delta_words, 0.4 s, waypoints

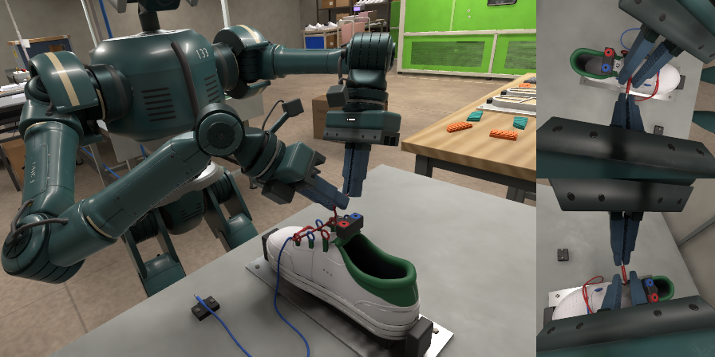R 74 275 462, 73 67 11, 53 -46 -71, 15. L 106 271 488, -20 92 -34, -62 15 77, 2. Base. Camera 447, -5 44 90, 99 11 0

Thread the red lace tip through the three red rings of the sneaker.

R left 1 away 1 tipaway 0 close 15 L tipaway 0 close 2 B500500500
